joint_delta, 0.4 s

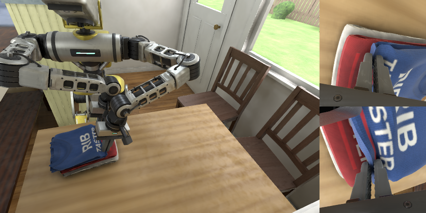R joints 99 -8 -107 100 -87 91 -90, 314 40 845, 14 -32 -94, 25 -90 35, 7. L joints 98 39 -110 110 95 -53 -96, 420 73 844, 7 -34 -94, 27 -90 35, 4. Torso joints 341. Base. Camera 833 164 1395, -75 19 -64, 17 98 9

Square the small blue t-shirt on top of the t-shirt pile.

R504500506500507504499499 L505505504504505493498496 B500500500
